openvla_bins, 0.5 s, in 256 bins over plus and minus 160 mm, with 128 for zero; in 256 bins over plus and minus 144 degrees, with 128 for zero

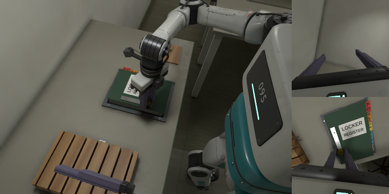R 4 16 821, -6 58 81, 67 -58 47, 32. L -164 195 387, -96 -25 16, 27 -95 16, 128. Base. Camera 735, 6 -58 -81

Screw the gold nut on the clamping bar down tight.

128 128 128 132 97 84 63 128 128 128 128 128 128 255 128 128 128
